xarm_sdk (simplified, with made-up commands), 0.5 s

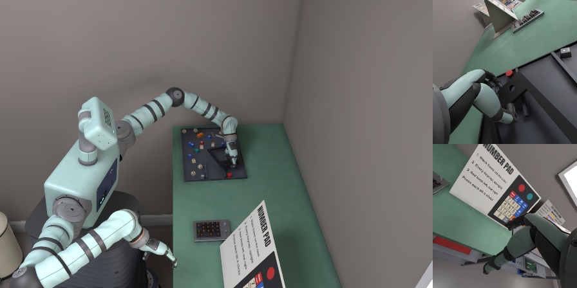R 420 -281 224, 0 0 -100, 100 0 0, 81, tips 13 -10 103, 18 89 104, 3 90 105. L 521 442 24, -13 -10 -99, -65 76 1, 23, tips 13 -14 91, 14 -63 92, 6 -37 54. Camera 722 -985 1331, -14 76 -63, 98 21 3
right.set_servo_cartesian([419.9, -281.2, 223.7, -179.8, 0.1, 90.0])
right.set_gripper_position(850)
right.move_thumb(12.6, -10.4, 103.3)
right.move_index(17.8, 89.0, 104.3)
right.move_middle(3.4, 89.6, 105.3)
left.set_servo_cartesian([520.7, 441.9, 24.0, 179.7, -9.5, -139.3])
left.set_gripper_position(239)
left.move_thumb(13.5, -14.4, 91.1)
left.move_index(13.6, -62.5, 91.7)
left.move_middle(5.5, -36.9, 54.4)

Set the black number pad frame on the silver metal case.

right.set_servo_cartesian([419.9, -281.2, 223.7, -179.8, 0.0, 89.9])
right.move_thumb(12.6, -10.3, 103.3)
left.set_servo_cartesian([532.0, 365.2, 51.5, 185.8, -7.8, -125.8])
left.set_gripper_position(81)
left.move_thumb(14.0, -21.0, 89.7)
left.move_index(14.5, -56.0, 90.2)
left.move_middle(5.5, -37.4, 53.4)
